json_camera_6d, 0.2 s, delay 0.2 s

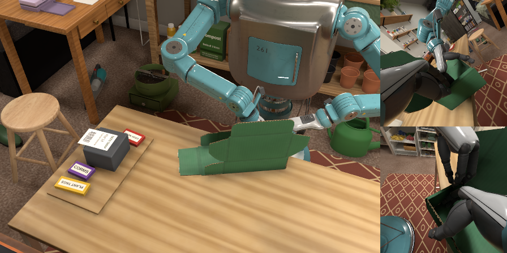R 270 46 1373, 22 32 92, 55 74 -39, 75, tips 15 1 124, 21 92 126, 4 92 125. L 320 53 1294, -29 72 63, 96 17 25, 3, tips 15 -38 124, 21 -56 125, 4 -56 125. Base. Camera 1728, -2 -73 -68
{"right": {"position": [0.270, 0.046, 1.373], "rotation": [0.806, -0.592, 0.013, 0.549, 0.739, -0.390], "gripper": 0.075, "thumb": [0.015, 0.001, 0.124], "index": [0.021, 0.092, 0.126], "middle": [0.004, 0.092, 0.125]}, "left": {"position": [0.320, 0.053, 1.294], "rotation": [-0.072, -0.676, 0.733, 0.955, 0.165, 0.246], "gripper": 0.003, "thumb": [0.015, -0.038, 0.124], "index": [0.021, -0.056, 0.125], "middle": [0.004, -0.056, 0.125]}, "base": [0.000, 0.000, 0.000]}

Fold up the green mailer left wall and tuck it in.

{"right": {"position": [0.272, 0.049, 1.380], "rotation": [0.813, -0.583, 0.004, 0.543, 0.755, -0.368], "gripper": 0.078, "thumb": [0.015, 0.002, 0.124], "index": [0.022, 0.093, 0.126], "middle": [0.001, 0.097, 0.126]}, "left": {"position": [0.321, 0.058, 1.297], "rotation": [-0.073, -0.678, 0.731, 0.956, 0.161, 0.244], "gripper": 0.003, "thumb": [0.015, -0.038, 0.124], "index": [0.021, -0.056, 0.125], "middle": [0.004, -0.055, 0.125]}, "base": [0.000, 0.000, 0.000]}
